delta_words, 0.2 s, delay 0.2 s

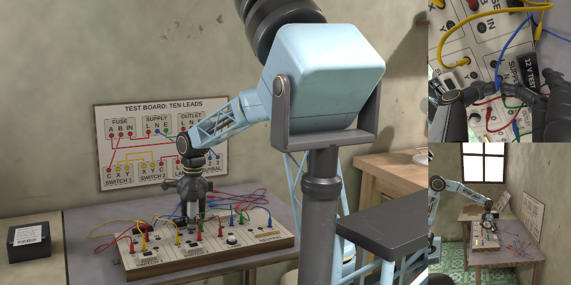R -73 633 1243, -3 100 -3, -1 3 100, 4, tips 0 -16 159, 30 95 176, 0 11 161, -30 95 176. Camera 1519, 0 27 96, 100 0 0

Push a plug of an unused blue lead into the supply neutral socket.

R up 1 tipaway 0 open 17t500492499i500529481m500510499r500527484
